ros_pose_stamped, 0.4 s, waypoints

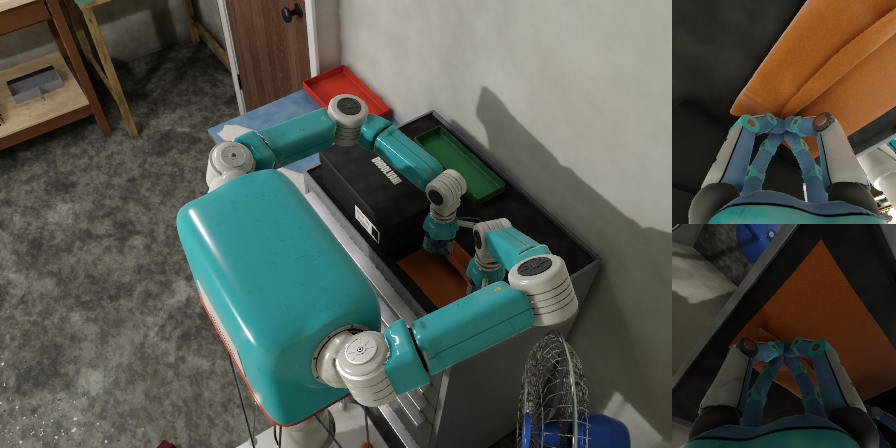R 449 -119 993, 1 -1 -100, -1 100 -1, 0, tips 0 -8 120, 6 0 119, 0 6 119, -6 0 119. L 445 42 993, 0 0 -100, 0 -100 0, 4, tips 0 9 119, 6 0 118, 0 -8 119, -7 0 119. Base. Camera -229 -694 2277, 30 56 -77, 86 -51 -4
right_pose: {position: {x: 0.4491, y: -0.1192, z: 0.9928}, orientation: {x: -0.005, y: 1.000, z: -0.004, w: 0.003}}
right_gripper: {position: 0.0004}
right_thumb: {thumb_x: 0.0000, thumb_y: -0.0077, thumb_z: 0.1199}
right_index: {index_x: 0.0065, index_y: 0.0000, index_z: 0.1189}
right_middle: {middle_x: 0.0000, middle_y: 0.0062, middle_z: 0.1192}
right_ring: {ring_x: -0.0063, ring_y: 0.0000, ring_z: 0.1193}
left_pose: {position: {x: 0.4451, y: 0.0424, z: 0.9934}, orientation: {x: 1.000, y: -0.002, z: 0.000, w: 0.001}}
left_gripper: {position: 0.0036}
left_thumb: {thumb_x: 0.0000, thumb_y: 0.0094, thumb_z: 0.1195}
left_index: {index_x: 0.0063, index_y: 0.0000, index_z: 0.1182}
left_middle: {middle_x: 0.0000, middle_y: -0.0076, middle_z: 0.1185}
left_ring: {ring_x: -0.0073, ring_y: 0.0000, ring_z: 0.1189}
base: {forward: 0.0000, left: 0.0000, turn_left: 0.000}

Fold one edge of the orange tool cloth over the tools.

right_pose: {position: {x: 0.4448, y: -0.1168, z: 0.9914}, orientation: {x: -0.006, y: 1.000, z: -0.005, w: 0.003}}
right_gripper: {position: 0.0000}
right_thumb: {thumb_x: 0.0000, thumb_y: -0.0127, thumb_z: 0.1209}
right_index: {index_x: 0.0100, index_y: 0.0000, index_z: 0.1194}
right_middle: {middle_x: 0.0000, middle_y: 0.0102, middle_z: 0.1192}
right_ring: {ring_x: -0.0099, ring_y: 0.0000, ring_z: 0.1193}
left_pose: {position: {x: 0.4402, y: 0.0403, z: 0.9928}, orientation: {x: 1.000, y: -0.002, z: 0.000, w: 0.001}}
left_gripper: {position: 0.0000}
left_thumb: {thumb_x: 0.0000, thumb_y: 0.0134, thumb_z: 0.1205}
left_index: {index_x: 0.0108, index_y: 0.0000, index_z: 0.1192}
left_middle: {middle_x: 0.0000, middle_y: -0.0106, middle_z: 0.1196}
left_ring: {ring_x: -0.0104, ring_y: 0.0000, ring_z: 0.1190}
base: {forward: 0.0001, left: 0.0000, turn_left: 0.000}
